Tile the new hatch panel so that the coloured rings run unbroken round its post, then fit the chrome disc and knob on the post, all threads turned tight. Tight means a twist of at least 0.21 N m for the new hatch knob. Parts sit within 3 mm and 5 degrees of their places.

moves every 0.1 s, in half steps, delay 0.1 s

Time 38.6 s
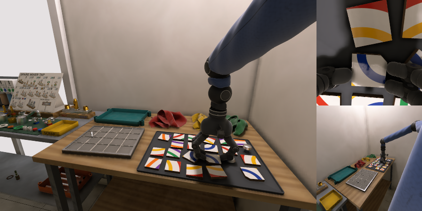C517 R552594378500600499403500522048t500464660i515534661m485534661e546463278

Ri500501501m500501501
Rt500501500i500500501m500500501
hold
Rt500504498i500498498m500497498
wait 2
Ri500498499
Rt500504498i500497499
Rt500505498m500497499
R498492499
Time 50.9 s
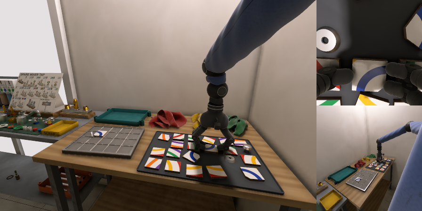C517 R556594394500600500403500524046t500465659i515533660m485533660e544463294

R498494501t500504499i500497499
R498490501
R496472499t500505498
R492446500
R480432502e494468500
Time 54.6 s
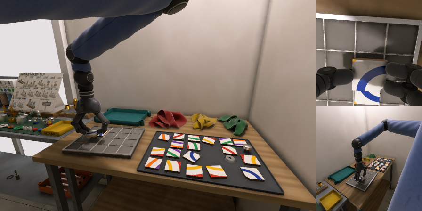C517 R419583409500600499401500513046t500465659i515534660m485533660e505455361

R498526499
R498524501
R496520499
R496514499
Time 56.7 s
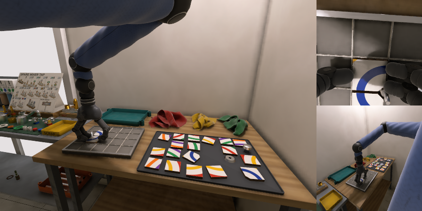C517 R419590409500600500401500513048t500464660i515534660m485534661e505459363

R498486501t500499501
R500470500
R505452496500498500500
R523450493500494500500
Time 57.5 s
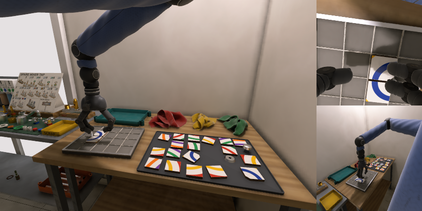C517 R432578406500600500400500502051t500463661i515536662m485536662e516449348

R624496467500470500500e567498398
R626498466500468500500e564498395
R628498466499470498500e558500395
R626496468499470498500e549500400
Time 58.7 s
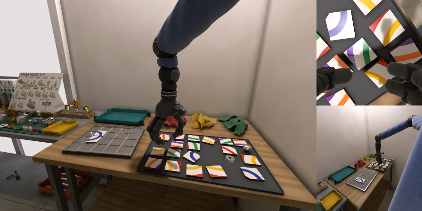C517 R514580384499600500421499439051t500462661i515536662m485536662e542451287

R583540479501480496500e514540471
R556536485501486496500e516554476
R531526491499492498500e511544488
R513512496e505520496
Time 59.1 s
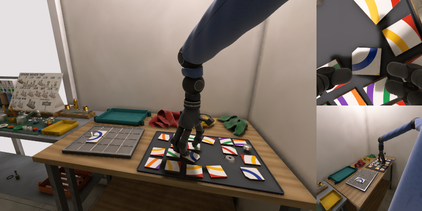C517 R531588380500600500430500429051t500462661i515536662m485536662e545460281

hold
hold
hold
R496506501
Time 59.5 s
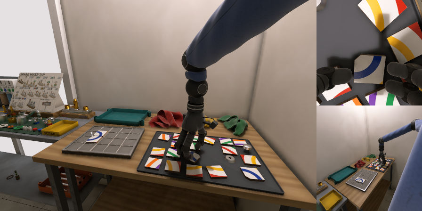C517 R532589380500600500430500428051t500462661i515536662m485536662e545460281

R496516501
R496518501
R498514499
R498508499
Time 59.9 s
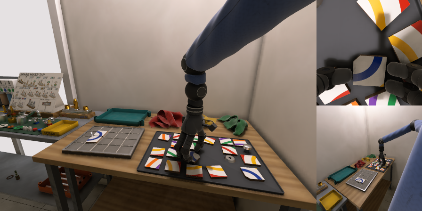C517 R532592380500600500430500428051t500462661i515536662m485536662e545462282

R498504499
hold
hold
hold
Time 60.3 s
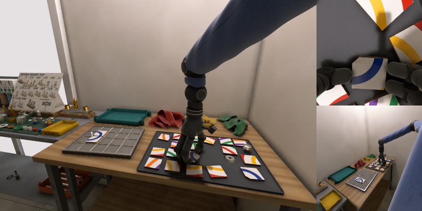C517 R532594380500600500430500428051t500462661i515536662m485536662e546462283

Rt500506498i500495498m500495498
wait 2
Rt500499500i500501500m500501500
Rt500501499i500499500m500500501
hold
Rt500503498i500498499m500498499
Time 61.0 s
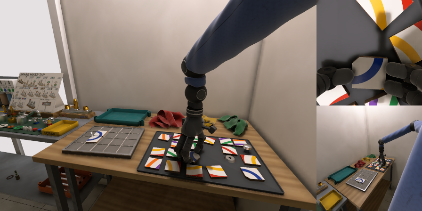C517 R532594380500600500430500428046t500465659i515533661m485534661e546462283

Rm500498498
hold
Rm500498499
Rt500504499i500497499m500497499
Rt500505498
R498490499
R496472499
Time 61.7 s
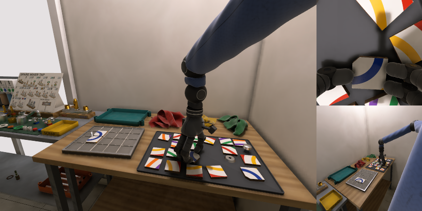C517 R532593380500600500430500428046t500465659i515533660m485533660e546462282

R492446502
R480434504500496500500e494470495
R461438510500494500500e493468504
R438450515500492500500e491476519
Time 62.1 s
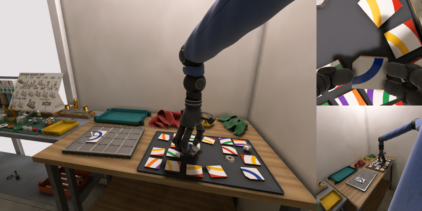C517 R528582381500600500432500427046t500465659i515533660m485533660e544456281

R415466522500488500500e490482536
R395480526500484500500e487486554
R380490530500482500500e485490567
R373496530500482500500e481494577
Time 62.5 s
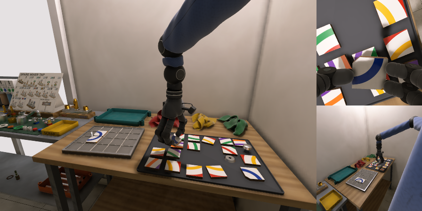C517 R507577387501600500440501420046t500465659i515533660m485533660e542452292

R371498531498482501500e479494582
R373496530499482502500i500496498m500496499e475494583
R373496530501482502500e470494586
R375496529501482502500e465498590
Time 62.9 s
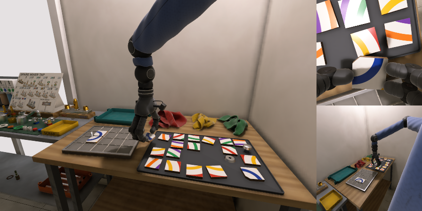C517 R480577393501600500451501413046t500465659i515533660m485533660e536449311

R373498530501482502500e457498594
R371498531501482502500e454498596
R376496531500484500500e449498595
R373496530500482500500e444500596
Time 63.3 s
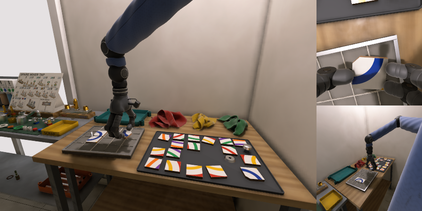C517 R453577400501600500463500407046t500465659i515533660m485533660e525447333

R371498531501482502500e439502594
R373498530501482502500e434502591
R375498529501482502500e429504588
R379496528501482502500e427504583
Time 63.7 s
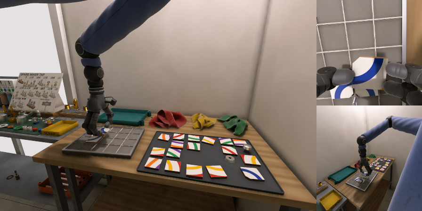C517 R426577407501600500476500403046t500465659i515533660m485533660e509447355

R391496527500484500500e430502573
R410504521500488500500
R433516514501492502500
R457528509501494502500
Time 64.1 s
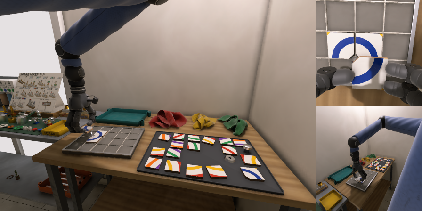C517 R407579412501600500485500401046t500465659i515533660m485533660e495448369

R480534504
R492534500
R496526499
R498514501
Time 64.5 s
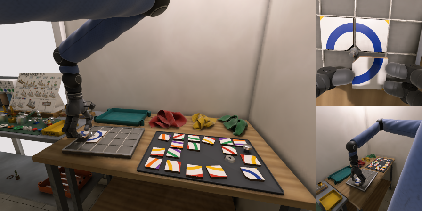C517 R404586412500600500487500401046t500465659i515533660m485533660e493454373

R498504501
hold
hold
hold
R499504498
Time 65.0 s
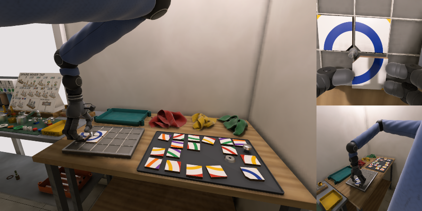C517 R404587412500600500487500401046t500465659i515533660m485533660e493455373

R499512498
R498512499
R498510499
R498506499
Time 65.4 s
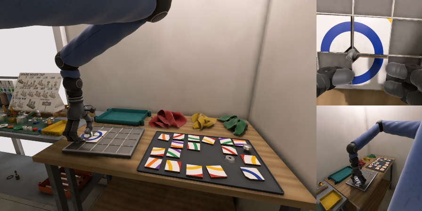C517 R404590412500600500487500401046t500465659i515533660m485533660e493457373

R498504499
R498500501
Re498498501
hold
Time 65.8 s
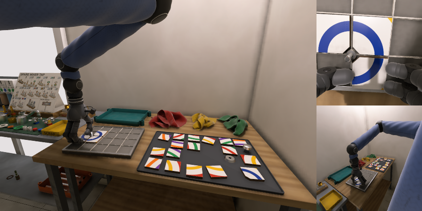C517 R404591412500600500487500401046t500465659i515533660m485533660e493457373

hold
Rt500504499i500497499m500497499
Rt500501500i500499500m500499500
R498496499t500499501i500501500m500501500
Rt500499501i500502501m500502501
R498494499t500499501
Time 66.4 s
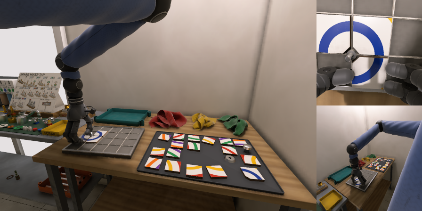C517 R404590412500600500487500401047t500464660i515534660m485534660e493457373

R498492501t500499501i500502502m500502502
R498486501
R499470498
R505454496500502500500
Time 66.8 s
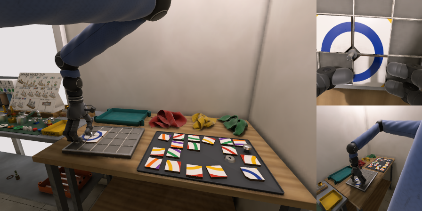C517 R404587412500600500487500401050t500463660i515536662m485536662e493454372

R522452491500512500500t500499500
R543456485500524500500
R570468477500538500500e557484441
R593480470500548500500e575490423
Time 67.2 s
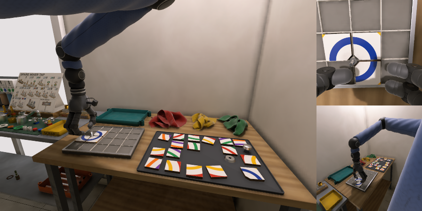C517 R414578409500600501470501405051t500463661i515536662m485536662e502449363

R608490463500556500500e582502412
R618494462498562499500e586512405
R622498461498564499500e583516400
R618500462499562498500e576514398
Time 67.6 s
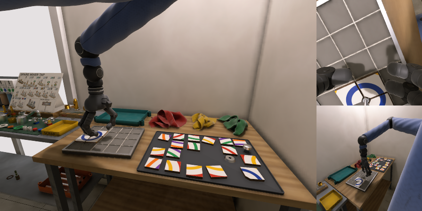C517 R439577401500600500432500427051t500463661i515536662m485536662e520450342

R619498460499562498500e570514393
R621496459499564498500e566516388
R621498459499564498500e560516388
R620498462499562498500e551516391
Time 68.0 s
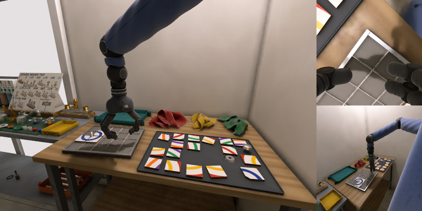C517 R466577392500600500406500466051t500463661i515536662m485536662e534453318

R621498464499562498500e545518392
R620498462499562498500e539520394
R619496460499564498500e532518398
R618496460499562498500e525518405
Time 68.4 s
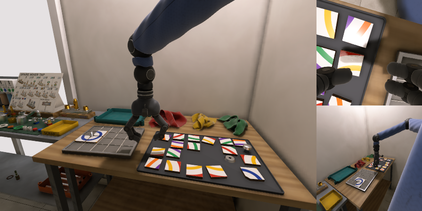C517 R492577384500600500401500513051t500462661i515536662m485536662e542456295

R620498462499562498500e521522410
R620498462499562498500e516522416
R620498462499564498500e512520423
R622496461499564498500e510520428
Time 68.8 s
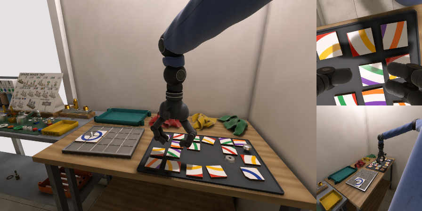C517 R519577376499600500418500557051t500463661i515536662m485536662e546460276

R622496461499564498500e508520431
R622496461499564498500e505520442
R620498462499562498500e504520451
R620500462499562498500e502518460
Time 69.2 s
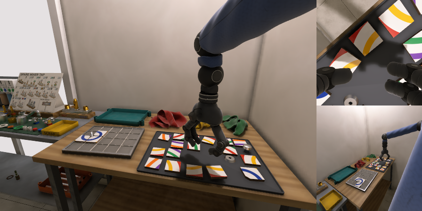C517 R546577367498600500453500589051t500462661i515536662m485536662e547464263

R616510463499562496500e502518472
R614524463499560496500e502522480
R597536469499550498500
R580540474501542498500
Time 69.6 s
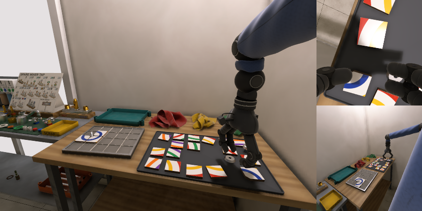C517 R570583359498600499495501600051t500462661i515536662m485536662e547468257

R554534484501528496500
R530524489499518496500
R510510499
hold
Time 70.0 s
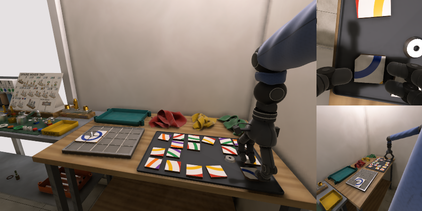C517 R579589356499600499511501599051t500462661i515536662m485536662e548472257

hold
hold
hold
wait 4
R496504499
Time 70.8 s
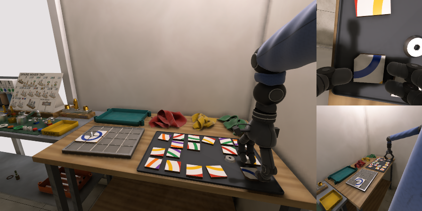C517 R579589357500600499510501599051t500463661i515536662m485536662e548472257

R496514499
R496516499
R498512499
R498508499
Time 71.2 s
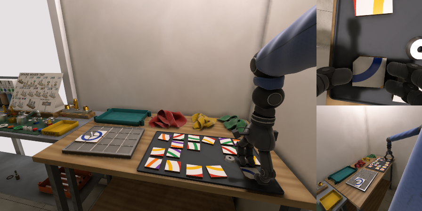C517 R578593357500600499510501599051t500462661i515536662m485536662e548473258

R498504499
R498500501
hold
hold
hold
